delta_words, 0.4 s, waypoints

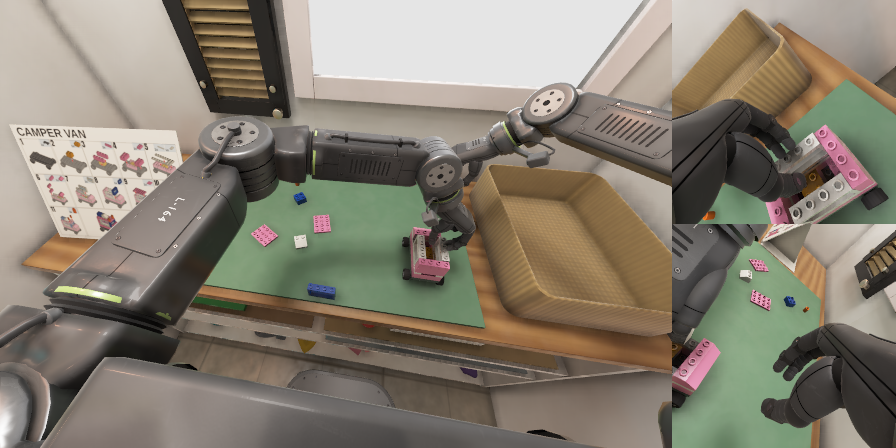R 270 355 403, 0 100 0, -95 0 31, 27, tips 13 20 104, 20 60 105, 5 59 105, -8 34 56, -18 33 51. L 230 408 273, -11 99 0, -98 -11 17, 24, tips 13 -21 105, 20 -58 106, 5 -57 105, -9 -34 53, -19 -33 47. Base. Head 8 51. Camera 538, 0 78 62, 100 0 0

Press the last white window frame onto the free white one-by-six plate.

R right 0 open 1t500500500i500500500m500500500r500500500l500500500 L left 5 up 1 tipleft 2 open 1t499501500i500500500m500500500r500500502l501500503 B500500500 E499500
